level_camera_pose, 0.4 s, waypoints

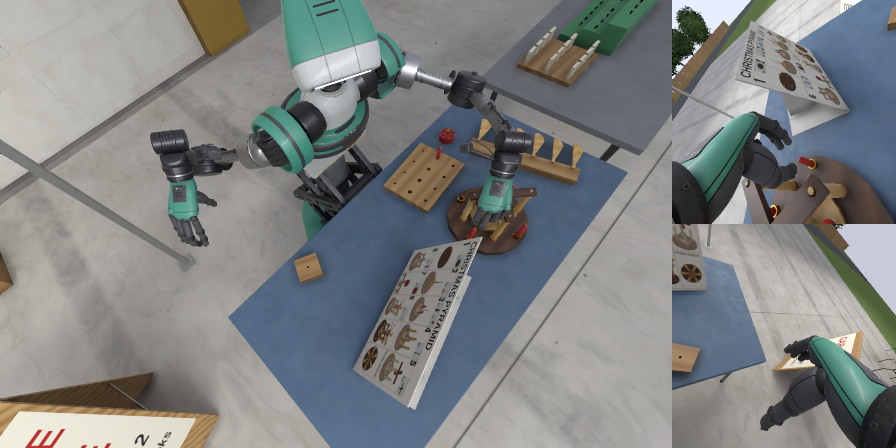R -432 670 380, 0 100 0, -5 0 -100, 96, tips 15 -12 123, 21 106 124, 4 106 125, -13 107 122, -28 104 102. L 305 818 429, 0 100 -2, 33 2 94, 28, tips 15 -25 124, 24 -68 126, 6 -69 125, -10 -41 66, -22 -39 59. Base. Camera 1744, -12 88 46, 99 13 0
R392667345500600500495500400096t500500500i500500500m500500500r500500500l500500500 L576705357500600498533502594028t500500500i500500500m500500500r500500500l500500500 B500500500

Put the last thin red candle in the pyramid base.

L573692378499600499548501588028
